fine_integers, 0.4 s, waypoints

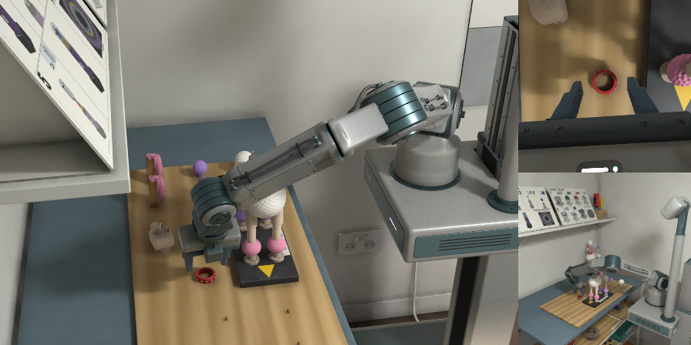R 591 231 60, 5 -41 -91, -99 -13 0, 60. Camera 680 1471 1037, -13 -84 -53, -99 15 0
59057,23070,6010,21274,-18624,4516,6015

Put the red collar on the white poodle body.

59176,22210,2911,21224,-18604,4690,6015
